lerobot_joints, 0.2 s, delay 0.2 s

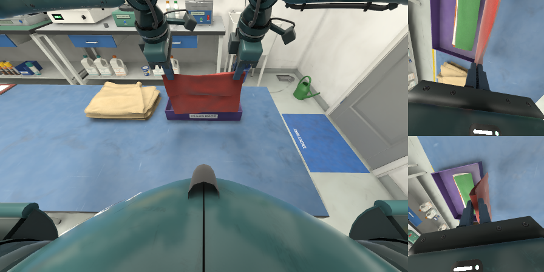R joints 122 28 -111 93 -76 73 -30, 531 -105 251, 31 5 -95, -95 -1 -31, 13. L joints 118 30 -105 94 -80 77 -29, 526 106 249, 31 -6 -95, -95 0 -31, 3. Torso joints 345. Base. Head 0 52. Camera 105 0 467, 62 0 -78, 0 -100 0
{"right_j1.pos": 122.3, "right_j2.pos": 28.3, "right_j3.pos": -110.9, "right_j4.pos": 92.7, "right_j5.pos": -76.5, "right_j6.pos": 73.3, "right_j7.pos": -30.3, "right_grip.pos": 11, "left_j1.pos": 117.9, "left_j2.pos": 30.4, "left_j3.pos": -104.7, "left_j4.pos": 94.0, "left_j5.pos": -80.3, "left_j6.pos": 77.0, "left_j7.pos": -28.8, "left_grip.pos": 2, "t1.pos": 345.4, "forward.pos": 0.0, "left.pos": 0.0, "turn_left.pos": 0.0, "pan.pos": -0.1, "tilt.pos": 51.5}

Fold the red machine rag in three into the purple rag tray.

{"right_j1.pos": 119.7, "right_j2.pos": 24.4, "right_j3.pos": -113.0, "right_j4.pos": 83.3, "right_j5.pos": -81.7, "right_j6.pos": 67.2, "right_j7.pos": -34.2, "right_grip.pos": 6, "left_j1.pos": 115.0, "left_j2.pos": 26.9, "left_j3.pos": -105.6, "left_j4.pos": 85.1, "left_j5.pos": -87.3, "left_j6.pos": 71.4, "left_j7.pos": -32.8, "left_grip.pos": 4, "t1.pos": 345.2, "forward.pos": -0.2, "left.pos": 0.0, "turn_left.pos": 0.0, "pan.pos": -0.2, "tilt.pos": 51.5}
